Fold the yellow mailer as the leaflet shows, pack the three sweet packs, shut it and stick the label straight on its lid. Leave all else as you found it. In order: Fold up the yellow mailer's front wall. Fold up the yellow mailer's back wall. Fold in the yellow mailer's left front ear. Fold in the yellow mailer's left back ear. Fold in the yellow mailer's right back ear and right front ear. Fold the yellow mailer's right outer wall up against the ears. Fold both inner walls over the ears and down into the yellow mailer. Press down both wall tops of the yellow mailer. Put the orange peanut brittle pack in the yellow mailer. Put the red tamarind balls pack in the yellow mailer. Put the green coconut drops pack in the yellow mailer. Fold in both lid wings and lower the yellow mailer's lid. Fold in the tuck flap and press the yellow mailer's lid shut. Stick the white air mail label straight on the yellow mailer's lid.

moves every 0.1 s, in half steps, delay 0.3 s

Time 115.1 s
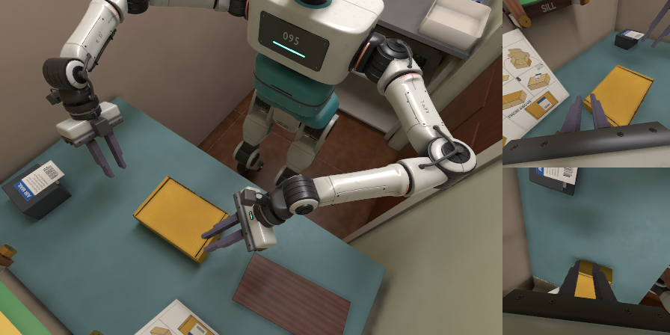C561 R416661335509593465552526582030e428594431 L481659286428566479473501596020e603608316

R502500499
R504504495496498498500
R510510487490494497500
R519516478485490496500
R524518469478488494500
R528520464472486493500e489528516
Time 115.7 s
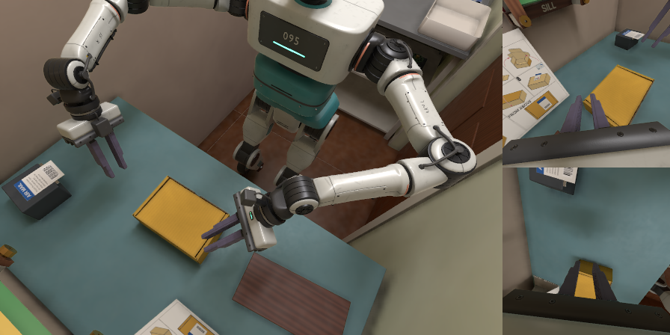C561 R416662334509593464551526582030e428594432 L481659286428566479473501596020e603608316

R530518460465486494500e487530520
R529514458461486494500
R526508458456488495500
R517502462452494499500
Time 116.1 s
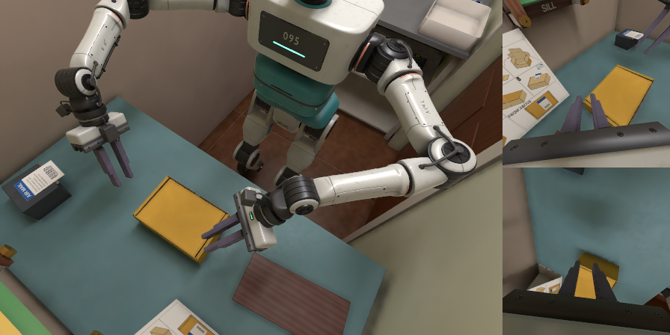C561 R422666328517586452545537581030e426600434 L481659286428566479473501596020e603608316

R504494469450502503500e488548544
R489486478450508507500e491546544
R472482489453514510500e494548552
R452482503455522514500e496546551
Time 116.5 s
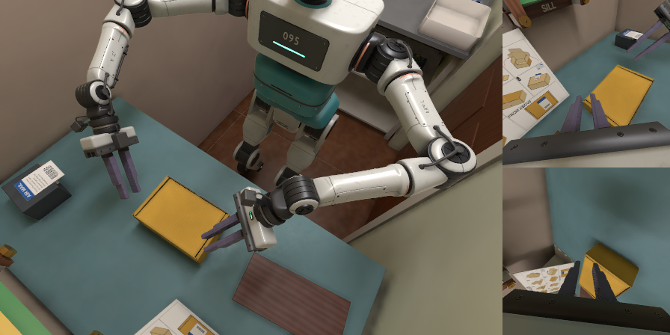C561 R427668319524566428540561569030e423610441 L481659286428566479473501596020e603608316

R436480518459528518500e499542558
R424484535466534521500
R414490549475540524500
R412494563482542526500e505526554
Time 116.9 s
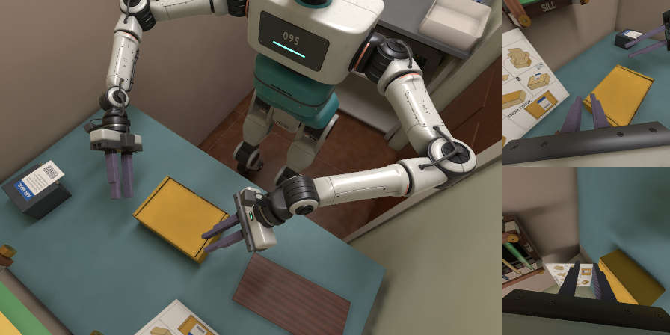C561 R421664317511537408539584538030e421620451 L481659286428566479473501596020e603608316

R415500574488542524500e507526552
R417506583495542524500e508520547
R424506585501542522500e507512542
R434508582504538519500e508510537
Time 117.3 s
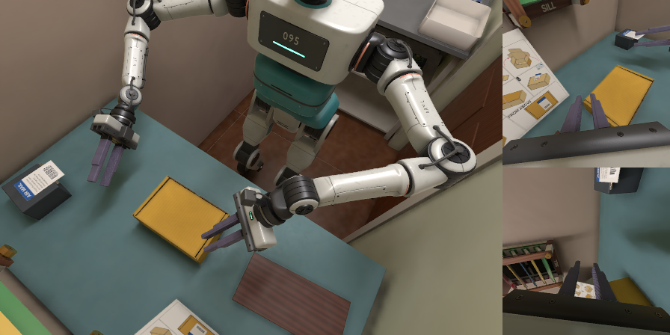C561 R403662327479517404530595510030e422627464 L481659286428566479473501596020e603607316

R445508576508532517500e507506532
R456508568508528514500e506506525
R468508557508522511500
R478506541506516508500
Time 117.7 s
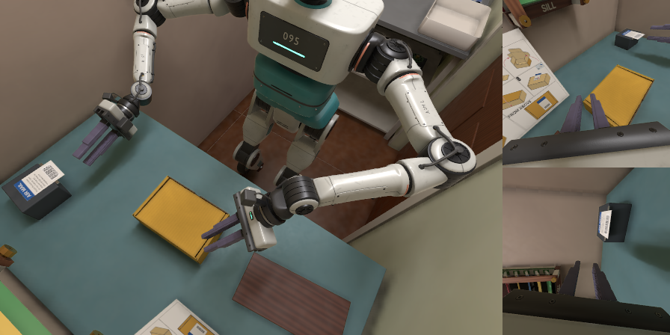C561 R387663346448511415516599503030e423630474 L481659286428566479473501596020e603608316

R486504525504510505500
hold
hold
hold
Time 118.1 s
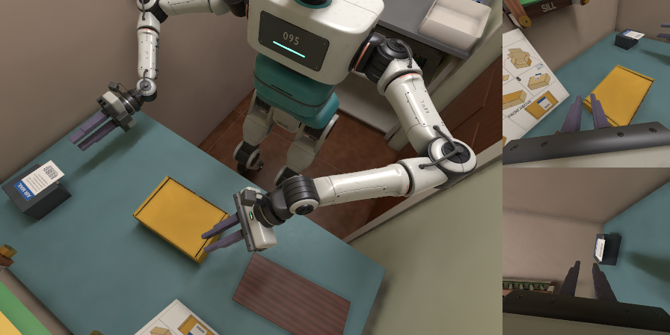C561 R379665359434510426508599507030e424630479 L481659286428566479473501596020e603608316

hold
R491508494
R482518489
R468534481
R456544475
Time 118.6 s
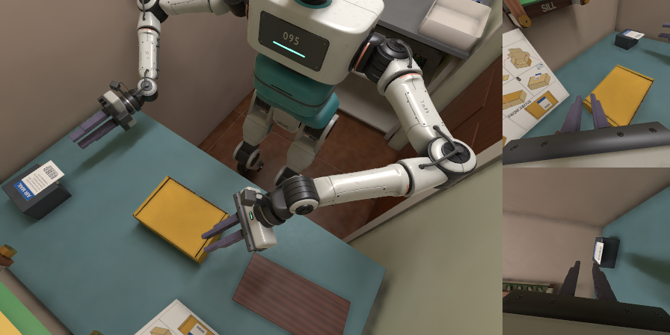C561 R378665360432510427507599508030e424630479 L481659286428566479473501596020e603608316

R453550470
R453546470
R461532472
R468518471
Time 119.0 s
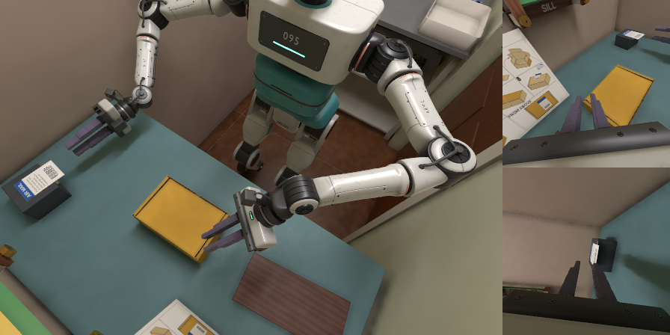C561 R372672356432510427507599507030e425634473 L481659286428566479473501596020e603608316

R471508472
R475506474
R486504485
R496500495
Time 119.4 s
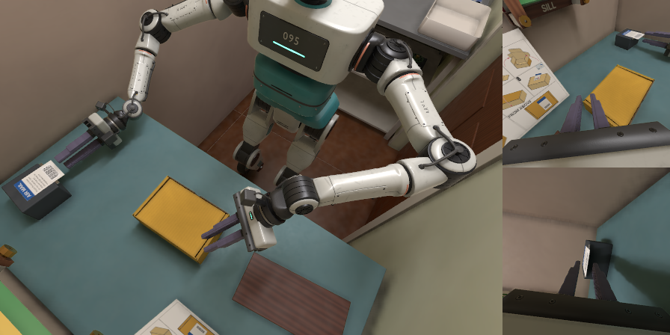C561 R363679349432510427507599507030e426640464 L481659286428566479473501596020e603608316

hold
R500500500500500500470
hold
hold
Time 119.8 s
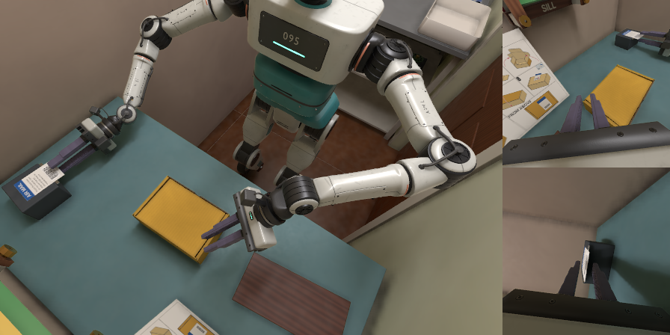C561 R359680345432510427507599508030e427642459 L481659286428566479473501596020e603608316

hold
hold
hold
hold
hold
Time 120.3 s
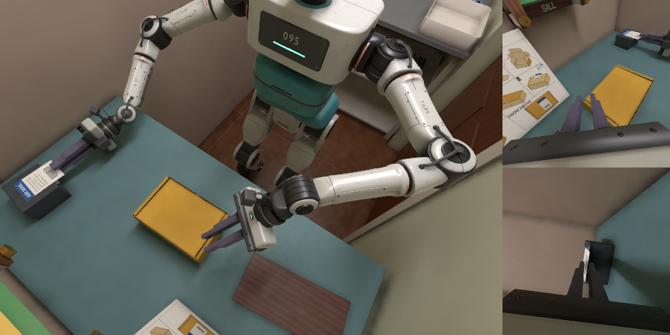C561 R359680345432510427507599507002e427642459 L481659286428566479473501596020e603608316

R504486505
R507470510
R516454518
R521448522
